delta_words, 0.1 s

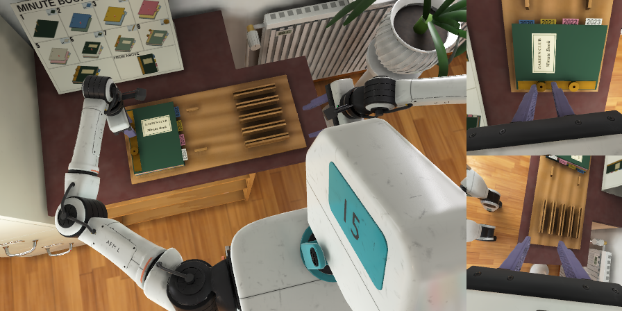R 214 925 351, -34 93 13, -21 -21 95, 65. L -315 1048 376, 1 100 -1, 36 -1 -93, 34. Base. Camera 1913, 0 96 26, 100 0 0

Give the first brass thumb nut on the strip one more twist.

R right 0 tipaway 0 L left 2 down 8 away 7 ccw 6 tipleft 1 B500500500
